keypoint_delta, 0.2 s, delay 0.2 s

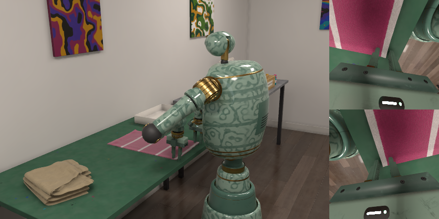R 184 750 1923, -6 100 3, -85 -7 52, 26. L 46 750 1697, -5 100 1, 85 5 -53, 26. Base. Camera 764, -1 27 96, 100 3 0

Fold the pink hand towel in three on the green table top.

R494503503489498508511500494 L493503504489499506511500492 B500500500
